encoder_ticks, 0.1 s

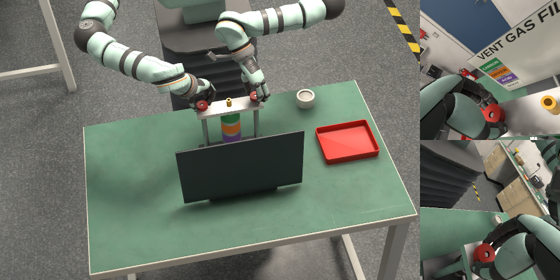R joints 79 41 -67 73 152 -100 -50, 479 -82 225, 0 0 -100, -58 81 0, 26, tips 14 20 104, 18 59 105, 3 59 105. L joints 79 34 -68 105 101 -138 162, 480 66 223, 0 0 -100, -86 -51 0, 25, tips 12 -21 105, 19 -58 105, 3 -60 105. Torso joints 342. Base. Camera 1727 -168 1479, -66 5 -75, 17 98 -8
2948,2518,1287,2883,3781,907,1485,26,14,20,104,18,59,105,3,59,105,2945,2440,1273,3247,3197,475,3890,25,12,-21,105,19,-58,105,3,-60,105,342,0,0,2048

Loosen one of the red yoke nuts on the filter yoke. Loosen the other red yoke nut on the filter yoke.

2956,2501,1282,2861,3803,863,1462,28,13,19,104,18,61,105,3,61,105,2983,2440,1234,3229,3245,473,3960,28,12,-19,105,19,-60,105,3,-61,105,342,0,0,2048
